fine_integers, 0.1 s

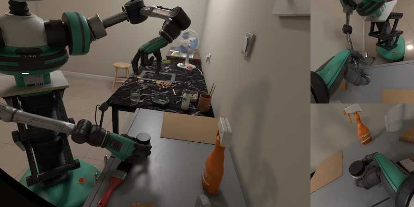R 559 271 29, -15 86 -49, 99 17 0, 50, tips 15 13 124, 24 77 125, 6 77 125, -10 40 62, -21 39 56. L 440 355 273, 2 -1 -100, 38 92 0, 63, tips 15 -8 124, 24 -86 126, 6 -86 125, -10 -40 67, -21 -39 60. Camera 1023 -50 479, -71 56 -44, 59 81 8
55912,27058,2948,-14168,-16818,-8213,4965,1542,1252,12437,2391,7719,12525,647,7715,12491,-956,4007,6218,-2116,3940,5647,44014,35507,27268,6105,30633,-88,6279,1507,-777,12449,2364,-8555,12561,584,-8557,12529,-968,-4022,6657,-2118,-3920,5971

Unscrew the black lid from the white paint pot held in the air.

55901,27163,3805,-14166,-16814,-8212,3465,1826,4934,11541,2182,5827,12126,605,5714,11892,-956,4007,5918,-2012,4037,5533,44045,35204,27226,6639,30525,-96,6326,1518,-746,12449,2375,-8552,12559,583,-8572,12532,-975,-4060,6636,-2095,-3952,5963
